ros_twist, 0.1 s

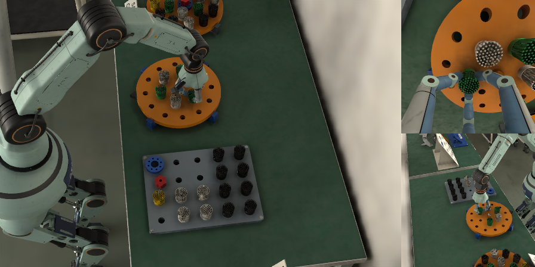R 479 173 76, 1 1 -100, -20 98 1, 27, tips 0 -20 145, 19 11 145, -19 12 145. Base. Camera 310 -954 1649, 9 52 -85, 99 -13 3

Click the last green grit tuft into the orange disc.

twist: {linear: {x: 0.000, y: 0.000, z: 0.028}, angular: {x: 0.00, y: 0.00, z: 0.00}}
gripper: {position: 0.027}
thumb: {thumb_x: 0.000, thumb_y: -0.057, thumb_z: 0.016}
index: {index_x: 0.062, index_y: 0.036, index_z: 0.022}
middle: {middle_x: -0.062, middle_y: 0.037, middle_z: 0.021}
cmd_vel: {linear: {x: 0.000, y: 0.000}, angular: {z: 0.00}}
